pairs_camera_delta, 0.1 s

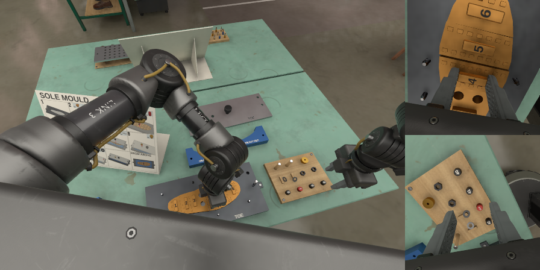R 418 135 584, 0 52 85, -6 85 -52, 48. L 34 214 650, 0 52 86, 25 83 -50, 39. Base. Head 9 59. Camera 1516, 0 -52 -85

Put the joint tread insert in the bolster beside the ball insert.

R: position x=+0 y=+0 z=+0 | L: position x=+0 y=+0 z=+2 rotation rx=+0.0 ry=+0.0 rz=+0.0 grip=-10 | base forward=+0 left=+0 turn_left=+0.0 | head pan=-0.1 tilt=+0.0
